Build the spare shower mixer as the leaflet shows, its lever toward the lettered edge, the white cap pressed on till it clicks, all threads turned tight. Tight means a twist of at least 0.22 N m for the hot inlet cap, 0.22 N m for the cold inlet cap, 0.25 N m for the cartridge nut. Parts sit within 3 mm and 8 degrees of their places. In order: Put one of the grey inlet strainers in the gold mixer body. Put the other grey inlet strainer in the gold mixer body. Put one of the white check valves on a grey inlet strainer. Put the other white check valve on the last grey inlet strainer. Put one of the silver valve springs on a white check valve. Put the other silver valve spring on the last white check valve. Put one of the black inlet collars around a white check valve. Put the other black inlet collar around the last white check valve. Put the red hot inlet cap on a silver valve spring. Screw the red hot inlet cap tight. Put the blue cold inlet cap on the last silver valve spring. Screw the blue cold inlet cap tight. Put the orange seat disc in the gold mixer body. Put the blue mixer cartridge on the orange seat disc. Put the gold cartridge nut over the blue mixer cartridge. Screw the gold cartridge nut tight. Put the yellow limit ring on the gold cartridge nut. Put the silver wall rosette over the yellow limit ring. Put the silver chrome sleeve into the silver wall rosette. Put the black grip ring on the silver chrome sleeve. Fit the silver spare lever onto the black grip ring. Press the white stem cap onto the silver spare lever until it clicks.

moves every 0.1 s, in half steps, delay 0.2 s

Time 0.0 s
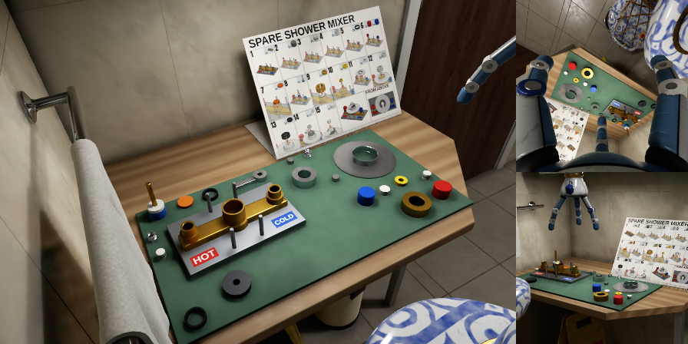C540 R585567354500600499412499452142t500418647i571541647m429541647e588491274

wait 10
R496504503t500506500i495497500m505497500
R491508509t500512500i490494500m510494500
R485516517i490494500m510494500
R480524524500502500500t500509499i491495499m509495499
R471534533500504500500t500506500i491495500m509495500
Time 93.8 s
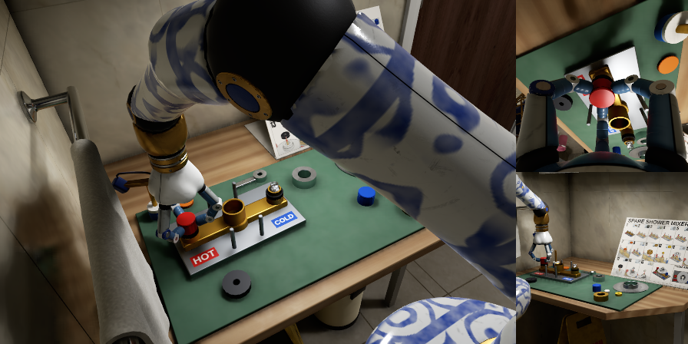C540 R459626365500600500550500586029t500477632i519511632m481512632e500524307

R500502496500600500500
R498502495498584499500t500504498i492496496m507495496
R498502495498554499500t500502499i497499499m502498499
Rt500499500i500501500m499500500
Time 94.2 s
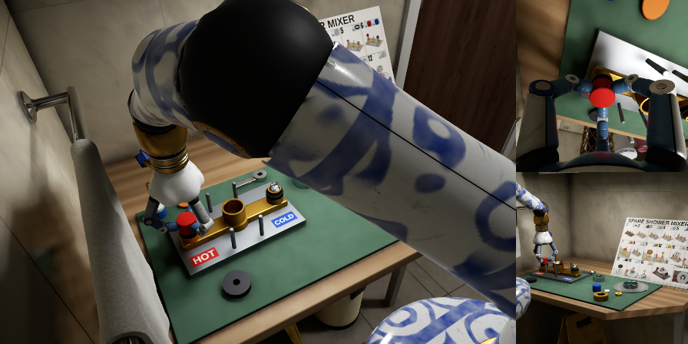C540 R459626365500600500597500524029t500477632i520511632m481512631e496527302

R500502496500472500500i500501500m498500500
R500502496500432500500t500498500i501501500m498501500e508492506
R499500497500406500500t500497500i501500500m497501500
R500500500501392498500t500495500i503501499m496502500
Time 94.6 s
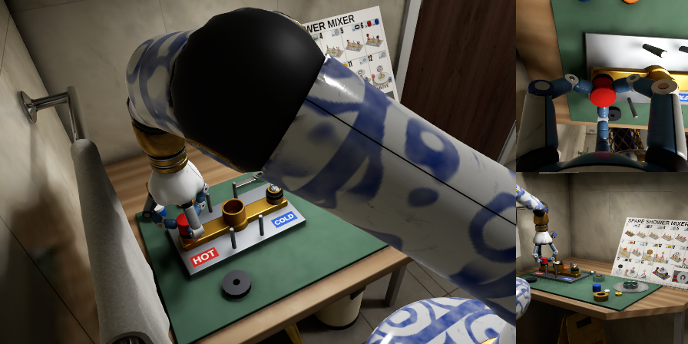C540 R459626365500600500600500508032t500476632i522513633m481513632e496528301

R500500500501386498500i503500499
R500498500500388500500t500497501i503501500m497501501
R502498501500388500500i501501500m498501501
R502500501500388500500
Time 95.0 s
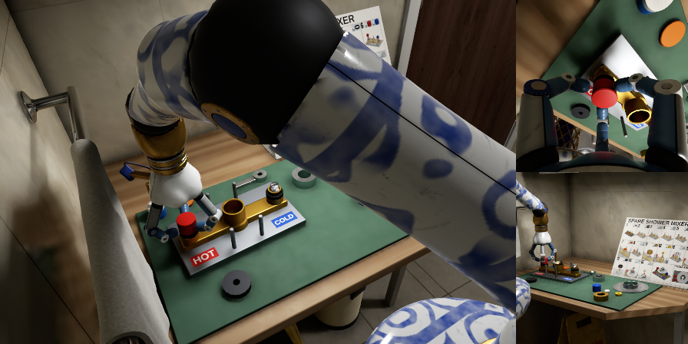C540 R459627364500600500567500575040t500472632i524514632m477514632e499525305

R500500500500388500500
R500498500500388500500m499500500e516492521
R502498501500390500500
R500500500500388500500
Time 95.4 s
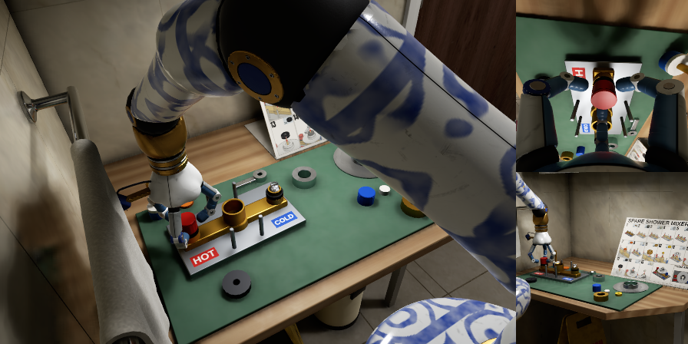C540 R459627364500600500499500600043t500471633i526515632m475515632e503522311

R499498502500388500500
R499498502500388500500
R502500501500390500500
R502500501500390500500
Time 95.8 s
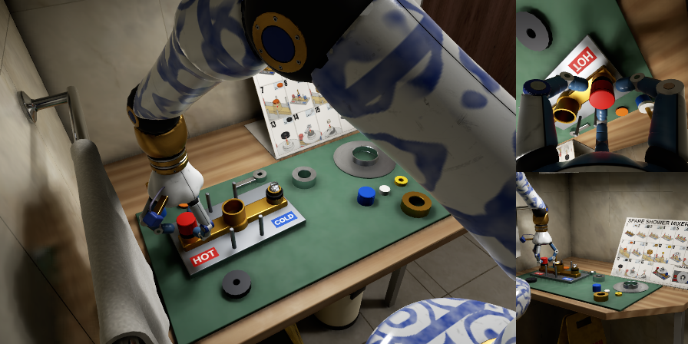C540 R459627364500600500425500566043t500471633i525515632m474515632e507520316

R500500500501388498500
R500498500501388498500
R500500500500390500500e516498519
R500500500500388500500
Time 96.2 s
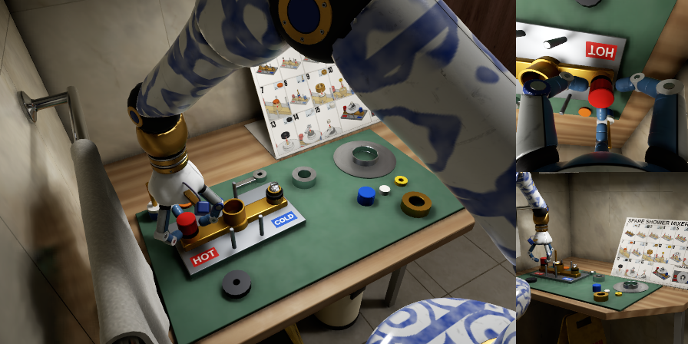C540 R459627364500600500402500478043t500471633i525515632m474515632e512519321

R500500500500388500500
R502500501500388500500
R502500501502388501500
R500500500502392501500t500504500i498499500m502499500
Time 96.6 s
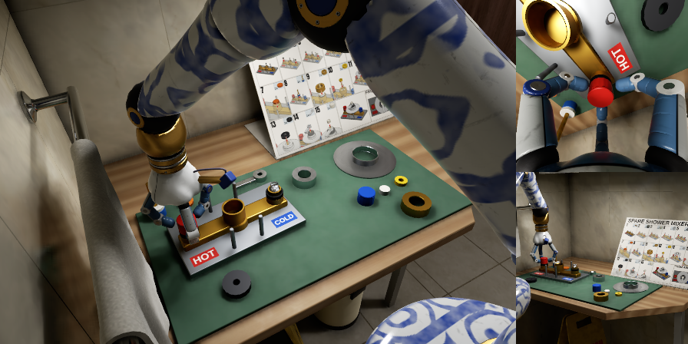C540 R459627364500600500451500413043t500471633i525515632m474515632e515520326

R500498500500404500500t500506500i493496500m504498500
R500498500500422500500i496497500
R500498500500456500500t500504500i496497500m504498500
R500500500500486500500t500498500m504498500
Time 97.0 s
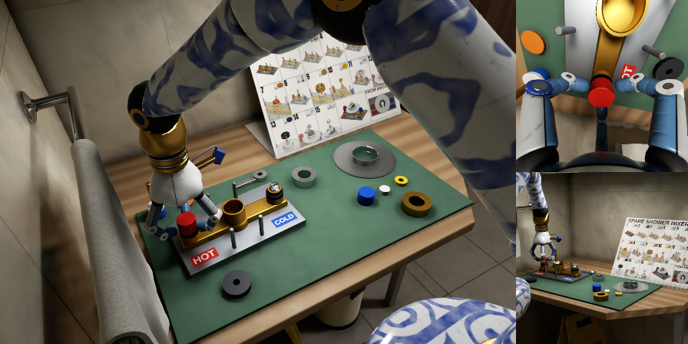C540 R459627364500600500527500404039t500474633i524514632m476514632e520521332

Ri501500500m504498500
Rt500500499i498499499m501499499
R500500500500504500500t500505498i494496497m505497497
R502500501500528500500t500508496i490494494m508495494
